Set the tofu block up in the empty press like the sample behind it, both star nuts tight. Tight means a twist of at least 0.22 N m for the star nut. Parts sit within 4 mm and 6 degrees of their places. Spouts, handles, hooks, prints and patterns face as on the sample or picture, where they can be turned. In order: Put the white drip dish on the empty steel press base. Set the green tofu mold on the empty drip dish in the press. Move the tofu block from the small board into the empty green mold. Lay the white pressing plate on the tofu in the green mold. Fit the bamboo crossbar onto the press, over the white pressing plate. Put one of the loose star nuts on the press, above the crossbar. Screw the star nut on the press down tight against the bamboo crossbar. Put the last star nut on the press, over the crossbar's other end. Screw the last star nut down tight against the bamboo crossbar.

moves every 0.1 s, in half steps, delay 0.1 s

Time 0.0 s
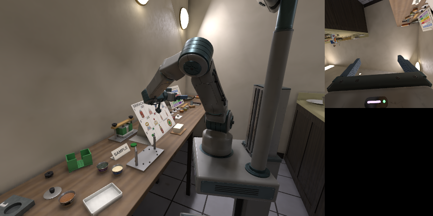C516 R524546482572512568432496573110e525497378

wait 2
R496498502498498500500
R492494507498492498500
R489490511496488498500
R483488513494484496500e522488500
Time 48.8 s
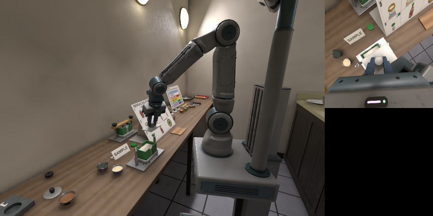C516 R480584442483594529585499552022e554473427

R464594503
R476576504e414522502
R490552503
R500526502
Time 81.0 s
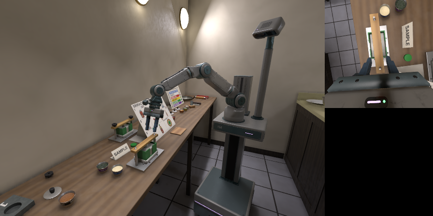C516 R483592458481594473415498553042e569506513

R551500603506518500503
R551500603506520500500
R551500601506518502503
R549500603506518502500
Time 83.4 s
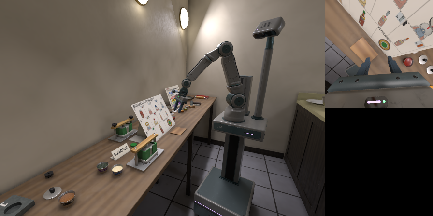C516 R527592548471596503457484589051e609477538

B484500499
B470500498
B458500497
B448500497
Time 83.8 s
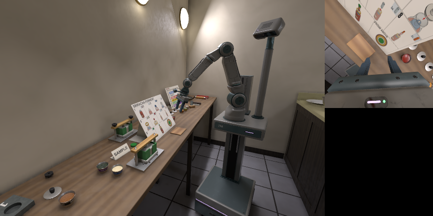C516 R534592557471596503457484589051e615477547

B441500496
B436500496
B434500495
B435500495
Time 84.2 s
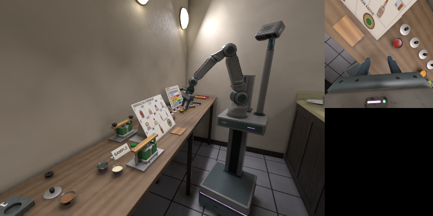C516 R550592580471596503458484590051e631477568

B438500494
B443500495
B451500495
B461500496
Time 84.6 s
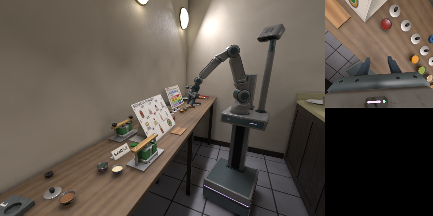C516 R565592601471596504460484590051e646477587

B473500497
B486500499
hold
hold
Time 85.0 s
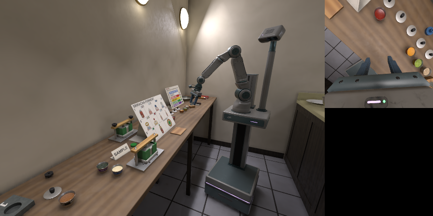C516 R570592607471596504460484590051e650477594

hold
hold
hold
hold
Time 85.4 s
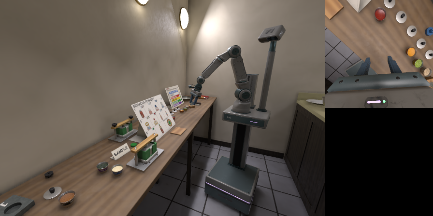C516 R569592606471596504460484590051e650477593

R503500512
R506500530500500498500
R510500557500502496500
R512500581500502496500
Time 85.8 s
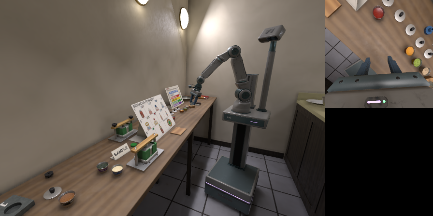C516 R571592613473596504460485590051e650477595

R515500601498502496500
R518502609498504494500
R520502611499504492500
R520500609500502494500
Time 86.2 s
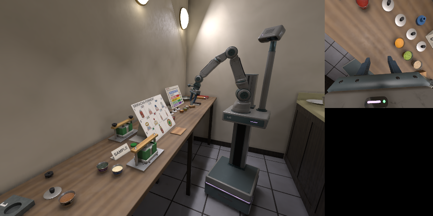C516 R574593635477597503462488592051e648478603

R520500611500502494500
R518502611500504494500
R518502611500504494500
R518502611500502494500
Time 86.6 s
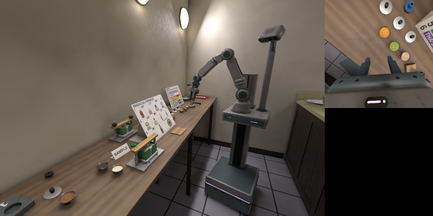C516 R578593658481598503463490592051e644482613

R520500611500502494500
R518500611500502494500
R518500611500504494500
R518502611500504494500
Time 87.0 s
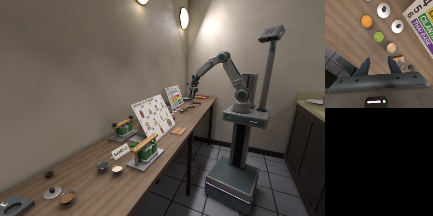C516 R582593681486599502464493593051e640488624

R518502609500502494500
R518500611500502494500
R520500611500504494500
R520502611500504494500
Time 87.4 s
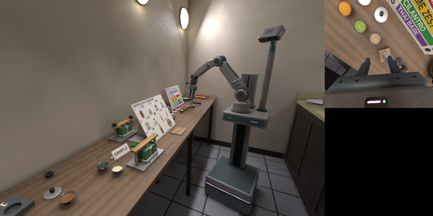C516 R586593704491600502466495594051e636497637

R518506609500504494500
R518516607500502494500
R517540597500502494500
R516564579500504494500
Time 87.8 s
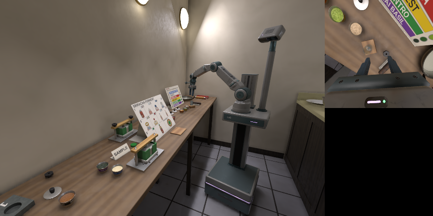C516 R590597726495600501467498595051e633512652

R510582549500504494500
R506586524500502494500
R503568508500502496500
R500542502
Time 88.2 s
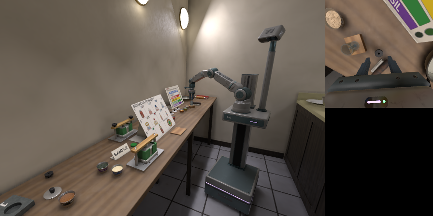C516 R592613733500600500469500595051e630525660

R500518500
hold
R500500500
hold
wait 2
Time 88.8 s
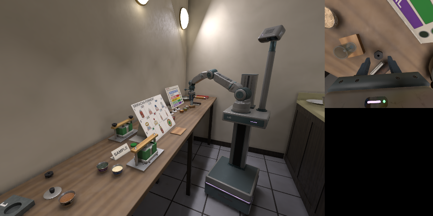C516 R592616734499600500470500595051e630526660

R500500500500500498500
hold
hold
hold
R502510498
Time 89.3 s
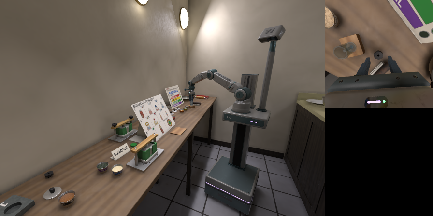C516 R592616734500600500470500595051e630527660

R504524498
R506544500
R506556500502500500500
R504552500
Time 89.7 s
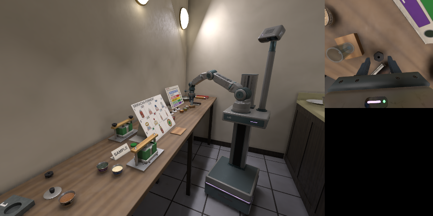C516 R593624733500600500470500595051e629530661

R502536500
R502518500
hold
hold
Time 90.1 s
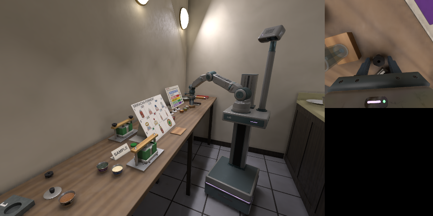C516 R593629733500600501470499595051e629532662

R500498500500500500466
R500498500
hold
hold
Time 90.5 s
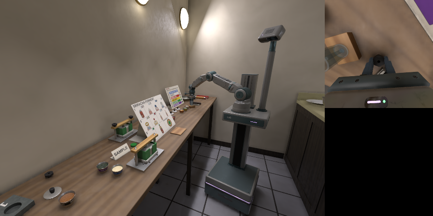C516 R593629733500600501470500595030e629532662

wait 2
R500486500
R500468500
R500440500500498500500
R500420498500494500500
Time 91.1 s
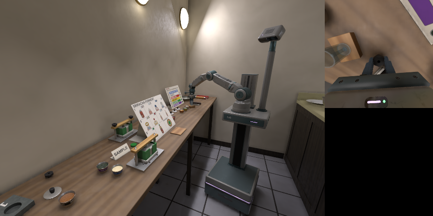C516 R593623733500600501469500595030e629528661

R500400500500486500500
R500392496500478500500
R495396480500472500500
R487412457500466500500
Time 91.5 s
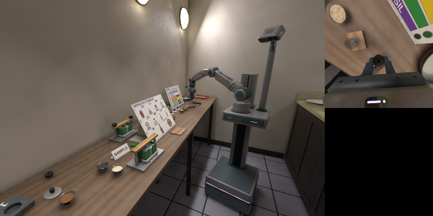C516 R593601732500600501456499590030e633518657

R477442425498466500500
R471470404498468500500
R466488392500468500500
R466492390500468500500
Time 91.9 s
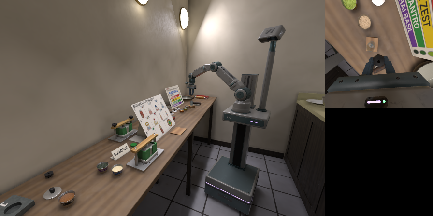C516 R587593714500600501436499577030e634504645

R468494390500470500500
R468496390500470500500
R468496390500470498500
R466494390498470498500
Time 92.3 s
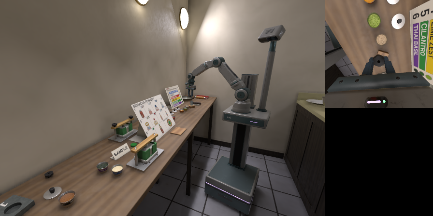C516 R580592691500600501420499560030e634495632

R466494390498470500500
R466496390500472500500
R466496390500472500500
R466496390500470500500
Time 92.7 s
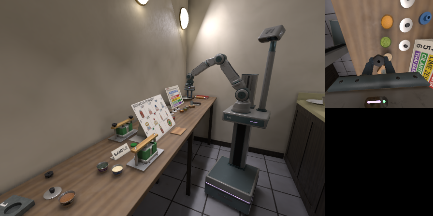C516 R573591668500600501409499542030e635489622

R468494390498470500500
R468494390498470500500
R466494390500470500500
R466496392500470500500
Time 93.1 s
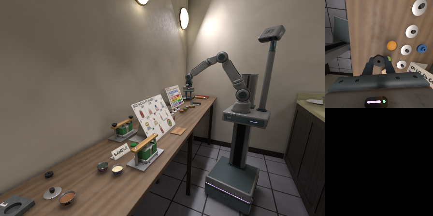C516 R566590645500600501402500521030e635486613

R466496390500470500500
R468496390500470500500
R466496392500470500500
R466494392498470500500
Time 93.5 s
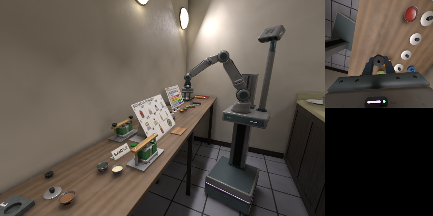C516 R559589622500600501400500500030e633486606

R466494392498470500500
R468496390500470500500
R468496390500470500500
R466496390500472500500
